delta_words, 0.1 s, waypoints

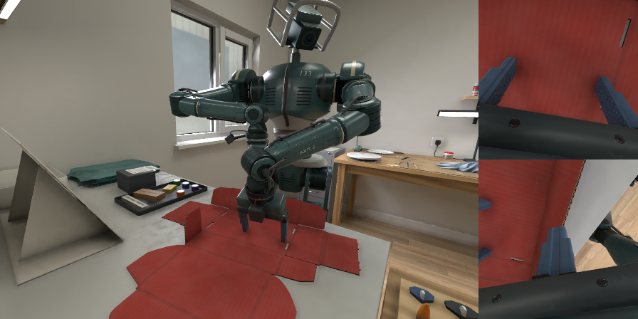R 56 219 674, 1 100 -1, -6 1 100, 0. L 71 310 527, 14 95 29, 90 0 -43, 95. Base. Camera 1127, 0 22 98, 100 -2 0

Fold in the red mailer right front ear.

R left 79 down 4 away 57 ccw 43 L right 3 down 11 away 3 tipaway 1 open 1 B500500500
